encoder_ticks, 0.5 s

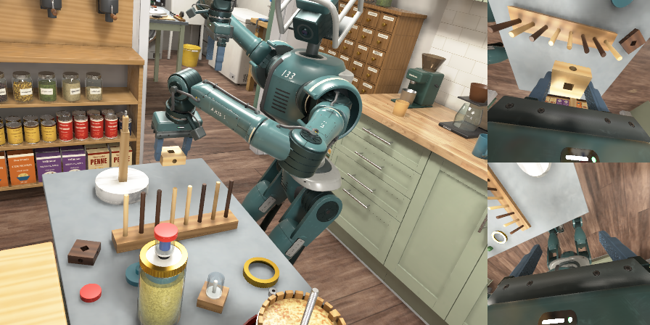R joints 124 31 -81 109 -53 104 -94, 316 -83 1211, 0 0 -100, 0 -100 0, 110. L joints 88 54 -75 99 98 -92 -33, 479 224 1042, 5 -23 -97, 98 18 1, 59. Torso joints 403. Base. Camera 637 1122 1518, -33 -82 -46, -94 29 16
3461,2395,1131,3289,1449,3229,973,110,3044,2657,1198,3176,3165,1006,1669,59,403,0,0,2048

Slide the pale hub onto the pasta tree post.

3460,2396,1131,3290,1449,3228,974,110,3118,2415,1193,2953,3172,963,1676,49,403,0,0,2048
